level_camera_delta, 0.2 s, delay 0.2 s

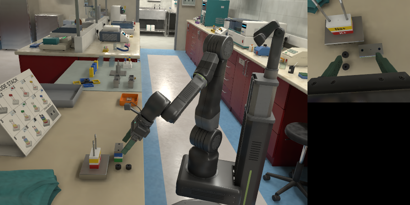R -90 581 986, -55 84 -3, -5 0 100, 84. Base. Camera 664, 2 37 93, 100 -4 0

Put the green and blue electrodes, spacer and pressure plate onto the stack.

R515523538501500494500 B500500500
